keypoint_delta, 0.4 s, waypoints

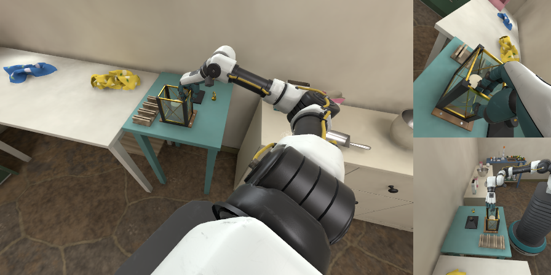R -60 441 529, -11 99 3, -96 -11 24, 14, tips 15 32 125, 23 62 126, 6 61 125, -10 40 66, -21 39 59. Base. Head -47 51. Camera 581, 3 81 59, 100 -4 0

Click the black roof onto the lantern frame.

R498448522538504488472498517t500482500i501518500m500518500r500500500l500500500 B500500500
